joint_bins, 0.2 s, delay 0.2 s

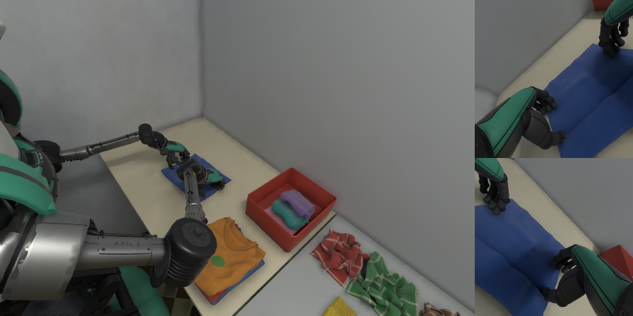R joints 58 23 -85 83 24 -56 63, 528 3 17, 2 0 -100, 97 23 2, 45, tips 14 17 124, 21 76 126, 4 77 125, -13 76 122, -28 78 109. L joints 10 21 -16 100 11 -64 18, 508 205 19, 1 0 -100, -100 3 -1, 47, tips 14 -15 124, 21 -78 125, 4 -77 125, -12 -77 122, -28 -79 109. Torso joints 311. Base. Camera 166 -516 707, 54 55 -63, 76 -65 8

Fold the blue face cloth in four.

128 129 128 130 128 128 128 39 128 130 127 128 126 128 128 126 128 128 125 128 128 125 128 127 128 128 129 128 128 128 40 128 125 127 128 130 128 128 131 128 128 131 128 128 131 128 128 128 128 128
